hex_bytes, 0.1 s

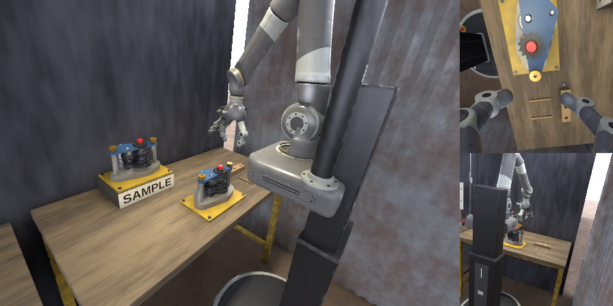R 36 304 914, -1 100 1, -66 -1 75, 69, tips 0 -46 174, 30 124 157, 0 45 176, -30 122 159. Base. Camera 589, 3 37 93, 100 -9 0

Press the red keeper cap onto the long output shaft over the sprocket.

7B68077DC80180E7FC8C4800800800800800800800800800800800800800800800
